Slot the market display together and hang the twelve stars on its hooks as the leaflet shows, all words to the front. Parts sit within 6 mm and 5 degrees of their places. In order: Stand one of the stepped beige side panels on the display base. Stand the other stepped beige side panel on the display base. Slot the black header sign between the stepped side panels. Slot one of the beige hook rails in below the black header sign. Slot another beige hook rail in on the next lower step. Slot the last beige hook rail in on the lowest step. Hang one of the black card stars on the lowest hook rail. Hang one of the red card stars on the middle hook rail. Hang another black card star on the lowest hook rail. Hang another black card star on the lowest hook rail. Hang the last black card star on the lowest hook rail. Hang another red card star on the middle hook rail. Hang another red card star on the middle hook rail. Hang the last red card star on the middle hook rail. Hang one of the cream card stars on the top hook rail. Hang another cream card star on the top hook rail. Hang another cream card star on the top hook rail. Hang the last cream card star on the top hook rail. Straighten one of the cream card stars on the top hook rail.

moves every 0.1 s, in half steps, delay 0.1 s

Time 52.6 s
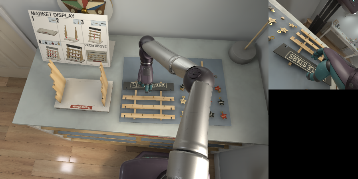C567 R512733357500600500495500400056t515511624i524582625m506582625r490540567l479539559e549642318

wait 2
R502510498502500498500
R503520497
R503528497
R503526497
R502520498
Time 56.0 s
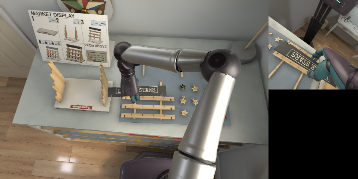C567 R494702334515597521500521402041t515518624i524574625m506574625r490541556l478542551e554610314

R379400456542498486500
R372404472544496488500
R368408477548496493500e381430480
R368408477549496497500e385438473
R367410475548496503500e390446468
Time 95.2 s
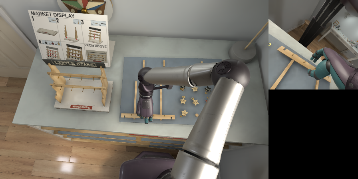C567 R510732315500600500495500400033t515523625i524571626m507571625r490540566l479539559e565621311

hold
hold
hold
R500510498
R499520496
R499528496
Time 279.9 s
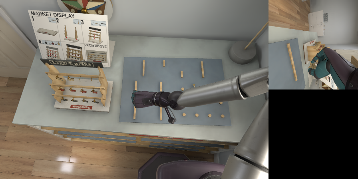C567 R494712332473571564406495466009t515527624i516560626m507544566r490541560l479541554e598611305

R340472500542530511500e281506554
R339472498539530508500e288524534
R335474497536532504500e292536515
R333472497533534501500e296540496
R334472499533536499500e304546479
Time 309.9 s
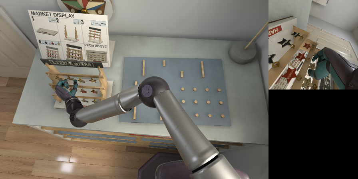C567 R415704350510531595401500511019t515523624i516571625m507544574r490540566l479539560e512636307

hold
hold
hold
hold
Rt500505500i499495500
hold
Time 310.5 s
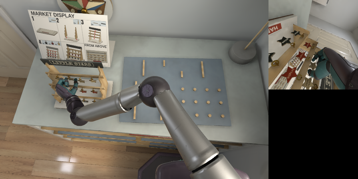C567 R416704352510531595401500511019t515523624i516570625m507544574r490540566l479539560e512636307

Rt500505500i500495500
Rt500504500i501494500
R502496498t500504500i501494500
Rt500504500i501494500
Rt500503499i500496499m500500499
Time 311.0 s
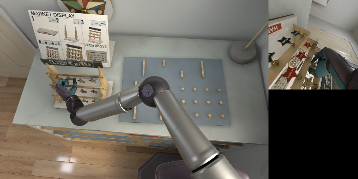C567 R416704352510531595401500511009t515529625i516563626m507544574r490540566l479539560e512636307

Rt500506498i500494498m500500497r500500497l500500497
hold
R502496498t501509498i501493498m500500497r500500497
R502494498m500500497r500500497l500500498
Rt501507498m500500497l500500498
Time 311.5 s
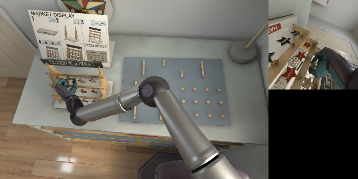C567 R415704352510531595401500511008t515530624i515562626m507544571r491540562l479540557e512636307

hold
Rm500500497r499501498l500501498
hold
hold
R503498497495496503500
R503496497491494504500
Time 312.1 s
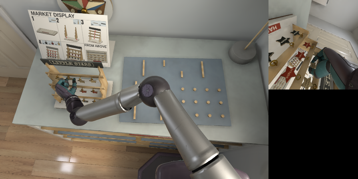C567 R415703352510531595401500511008t515530624i515562626m507544567r490541559l478541554e512636307

R505496495491494504500
R504496491
R502500489
hold
R501500496
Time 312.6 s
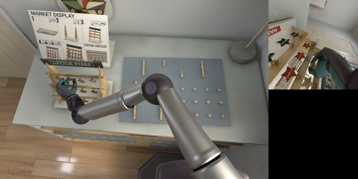C567 R416703351506536593400498508008t515530624i515562626m507544567r490541559l478541554e515635308

hold
hold
R502500498t500504499i500496499
R502502498t501500500i500499500
R500502492t500498500i500502500
R500500484t500496500i500504500
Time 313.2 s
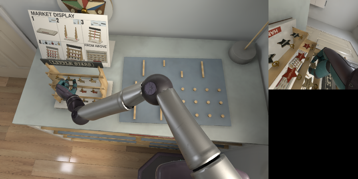C567 R415704351506536593400498508009t515529624i515562626m507544567r490541559l478541554e514635308

R501496467e495502497
R501490451i499504500m500500501r500500501l500500501e495498497
R514484427t500501500m500500502r500500502l501499502e502494502
R532480408t500501500m499501504l501499504e507484505
R566482395m499501504r500500502l501499504e522480514
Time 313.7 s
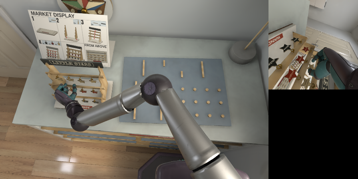C567 R416703342506536593400498507015t515526624i515568626m507544568r490541561l478540555e514635308

R597488387r500500502l500499503e535482519
R623500394i500499499m500500502r500500502l500500502e549488524
R641508408m500500502r500500502
R653516440r500500502e570494527
R662524473m500500502r500500502e587498529
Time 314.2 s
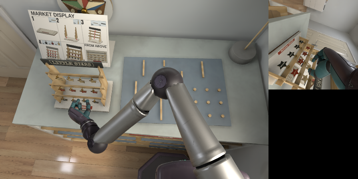C567 R437702321506536593400498507014t515527624i515568625m506544572r490541564l478539559e522631312

R664534510e601494530
R660538535m500499501e609490526
R638536546e601488520
R613530546m500500501e589494512
R582524537e565492508
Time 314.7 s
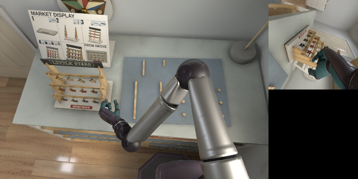C567 R468709325506536593400498507014t515527624i515568625m506543574r490541566l478539559e541629318

R560516527e546492504
R539510518e529496502
R525506511
hold
hold
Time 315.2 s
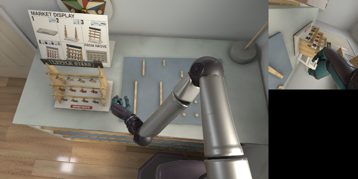C567 R478712330506536593400498507014t515527624i515568625m506544574r490541566l478539559e551628319

hold
hold
hold
hold
hold
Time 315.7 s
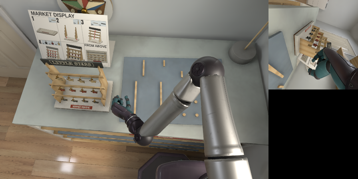C567 R478712331506536593400498508014t515527624i515568625m506544574r490541566l478539559e552628319

hold
hold
hold
hold
hold
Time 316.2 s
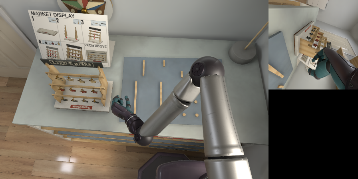C567 R478712331506536593400498508014t515527624i515568625m506544574r490541566l478539559e552628319

done
